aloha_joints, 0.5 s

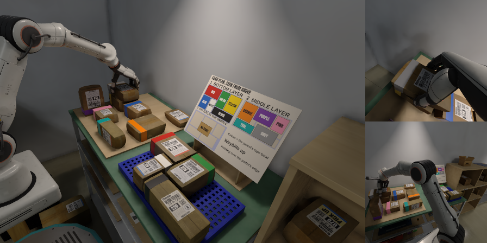R joints -22 29 84 -17 34 25, 749 298 133, -1 23 -97, 100 -4 -1, 108, tips 23 2 178, 29 132 179, 5 132 178, -18 130 173, -39 133 153. Torso joints 476. Base. Camera 67 -735 625, 68 53 -51, 65 -76 8
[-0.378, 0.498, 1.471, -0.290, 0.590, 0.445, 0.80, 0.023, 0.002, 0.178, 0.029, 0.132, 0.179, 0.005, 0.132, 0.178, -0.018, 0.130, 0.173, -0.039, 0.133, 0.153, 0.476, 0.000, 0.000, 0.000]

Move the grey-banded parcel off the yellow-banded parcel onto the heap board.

[-0.377, 0.474, 1.430, -0.292, 0.665, 0.407, 0.68, 0.022, 0.019, 0.179, 0.029, 0.122, 0.179, 0.005, 0.128, 0.178, -0.018, 0.127, 0.173, -0.039, 0.131, 0.153, 0.476, 0.000, 0.000, 0.000]
